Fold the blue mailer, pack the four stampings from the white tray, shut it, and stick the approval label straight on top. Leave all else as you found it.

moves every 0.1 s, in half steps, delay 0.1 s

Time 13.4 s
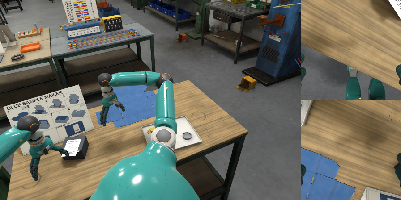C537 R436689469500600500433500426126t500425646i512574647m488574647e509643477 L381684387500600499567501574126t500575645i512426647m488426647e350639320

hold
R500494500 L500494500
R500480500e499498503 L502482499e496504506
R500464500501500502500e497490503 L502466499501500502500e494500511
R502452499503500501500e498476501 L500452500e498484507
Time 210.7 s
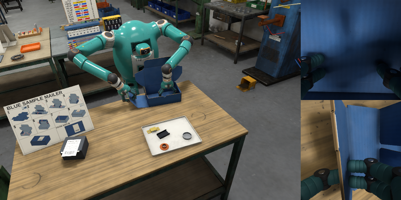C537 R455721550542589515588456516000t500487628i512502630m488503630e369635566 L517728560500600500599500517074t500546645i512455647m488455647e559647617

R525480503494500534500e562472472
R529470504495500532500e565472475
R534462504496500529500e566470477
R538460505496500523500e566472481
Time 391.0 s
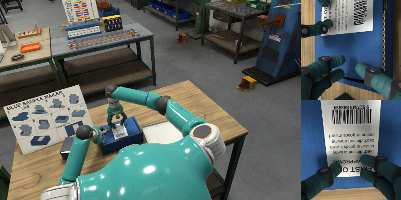C537 R439709472498600500408498462025t500478645i512521646m488521646e509655442 L422708446509578562527558423014t500515645i512484646m488484646e396707355

R500518489 Lt500509503
R502516484
R505516481 Lt500510503
Rt500498502 Lt500511503
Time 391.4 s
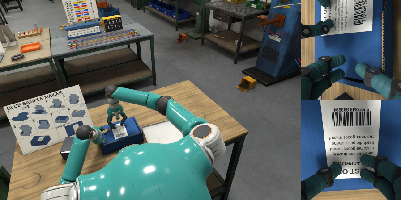C537 R439709470498600500408498462025t500479644i512521646m488521646e510655442 L423708446509578561527557423014t500515644i512484646m488484646e396707355

hold
Rt500496502 Lt500512504
Rt500496502 Lt500512504
R502516493t500495502
R505516485t500495503 Lt500513504
R510516475t500495503
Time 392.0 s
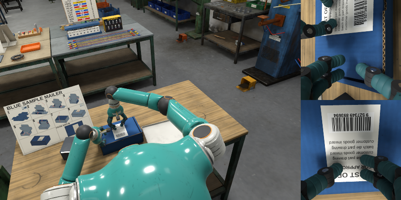C537 R440709469497600500408498462024t500480645i512521646m488521646e511656443 L422708446509578562527558423015t500516645i512484646m488484646e396707355

R512516470t500494503
R513518467 Lt500513503
R513518467t500494502 Lt500514503
R513518467e521512505
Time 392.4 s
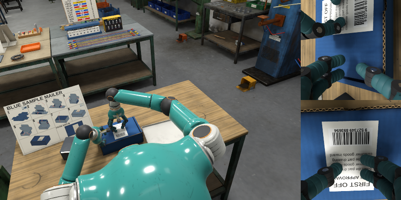C537 R441709464497600501408498461025t500479645i512521646m488521646e515658444 L422708446509578562527558423015t500516645i512484646m488484646e396707355

R515518466t500494502 Lt500514504
R514518465t500494502 Lt500514504
R513518467t500494502
R513518472t500494502 Lt500514504
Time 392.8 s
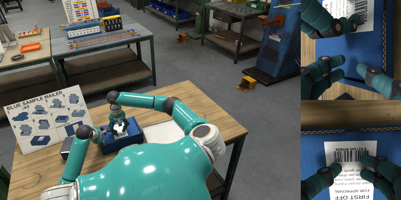C537 R444709457497600501408498461026t500478646i512521646m488521646e519659445 L422707446509578562527558423016t500517645i512484646m488484646e396707355

R510518477
R507518480
R506518487
hold
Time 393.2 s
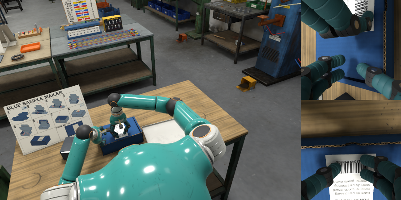C537 R445709453497600501408498461027t500477646i512521646m488521646e520660445 L422707447509578562527558423016t500517645i512484646m488484646e396707355

R504518494
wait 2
R504498494t500491501i500504500m500505500 L500496494t500518503i500495500m500496500
R504474494t500480500i500513500m500513500 L497476486498502501500t500528501i500487500m500487500
R513438499t500472499i500521500m500521500 L491450476498506501500t500537498i500479500m500479500
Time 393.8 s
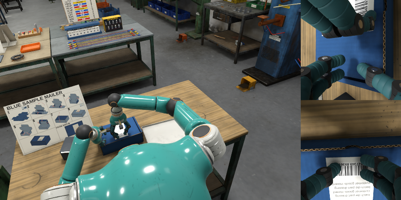C537 R446709452498600500408498461030t500475646i512522646m488521646e521660445 L422707446509578561527557423020t500520646i512483646m488483646e396707356

R528418496t500483499i500519500m500520500e527440515 L484434463497512503500t500531495i500479500m500479500
R567434489498500501500t500493499i500513500m500513500e568438521 L468442439492528512500t500506498e417444491
R603458484496500501500t500502500e607454517 L451460418487546518500t500492500e367416459
R621476481496500501500e625478508 L443474408482554520500t500487501e364402435
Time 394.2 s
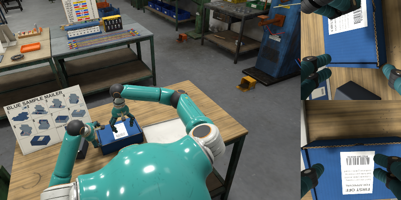C537 R453694451496600500408497462073t500452646i512542647m488542647e529650448 L418694437512580558515557419076t500555644i512462646m488462647e386700357

R626484482496500501500m500501500e628490494 L443480408482558520500t500492501e383396423
R628488481496500501500 L443484408482558520500e401390414
R628488481496500501500 L443488408479558519500e427400416
R628486481496500501500 L443486408479558519500e452420424
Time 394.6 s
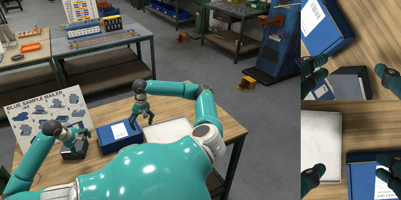C537 R480689447494600499408494462072t500455646i512544647m488544647e557646448 L406689417519589541471545416066t500543645i512459646m488459646e359677341

R628486481496500501500 L443484408482558520500e462418424
R626490482496500501500 L443488408482560520500e470408422
R624486482496500501500 L444486410482558520500e481410424
R622486483496500501500e612438395 L447486413482556520500e492414428
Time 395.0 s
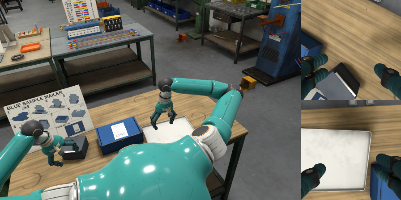C537 R508685443492600498408491462072t500455646i512544647m488544647e586639435 L393685396518596520430527434066t500542645i512459646m488459646e350658323

R614488484e592418383 L451488416484552519500e500416434
R574492491498500501500e552432418 L466492445488534513500e502444456
R525496497 L488498479493514505500e501478487
hold
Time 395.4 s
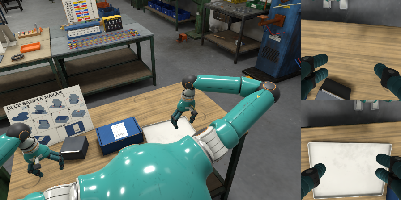C537 R531682440490599496408489462072t500455646i512544647m488544647e606623413 L384682379510599505409511461066t500542646i512459646m488459646e350641309

R500502504
hold
L500500500
R501500497
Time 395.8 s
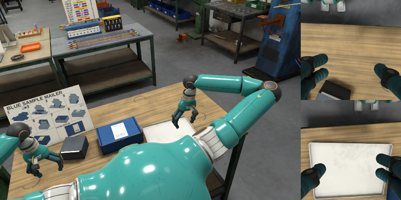C537 R532682440490599496408489462072t500455646i512544647m488544647e606623412 L383682379510599504408510462066t500542646i512459646m488459646e350641309

hold
hold
hold
hold
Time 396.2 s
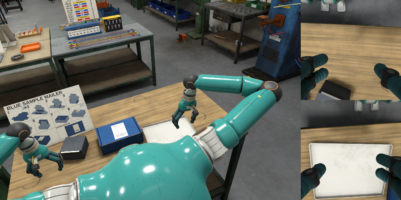C537 R532682440490599496408489462072t500455646i512544647m488544647e606623412 L383682379510599504408510462066t500542646i512459646m488459646e350641309

hold
hold
hold
hold
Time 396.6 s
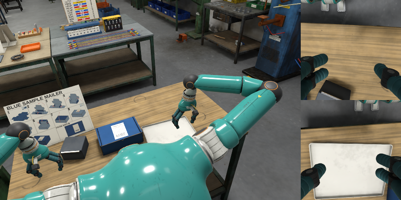C537 R532682440490599496408489462072t500455646i512544647m488544647e606623412 L383682379510599504408510462066t500542645i512459646m488459646e350641309

hold
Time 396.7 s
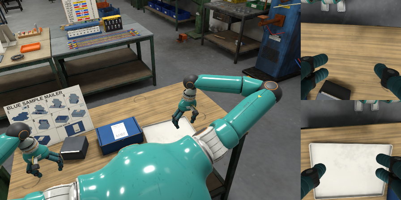C537 R532682440490599496408489462072t500455646i512544647m488544647e606623412 L383682379510599504408510462066t500542646i512459646m488459646e350641309

hold
hold
hold
hold
hold
hold
hold
hold
hold
hold
R502500499
hold
R500500500
done
